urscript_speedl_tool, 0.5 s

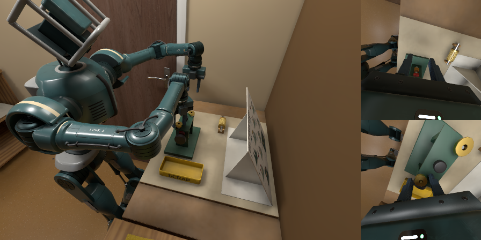R 3 543 651, 0 100 0, 90 1 44, 41. L 76 497 883, 0 100 0, 97 0 -25, 42. Base. Camera 715, 1 63 78, 100 -2 0

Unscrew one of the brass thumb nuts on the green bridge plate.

speedl(in_tool([0.001, 0.000, 0.000, 0.00, 0.01, 2.21]), a=5) # right
rq_move(160) # right
speedl(in_tool([0.000, 0.000, 0.000, 0.00, 0.00, 0.00]), a=5) # left
rq_move(158) # left
set_base([0.000, 0.000, 0.000])
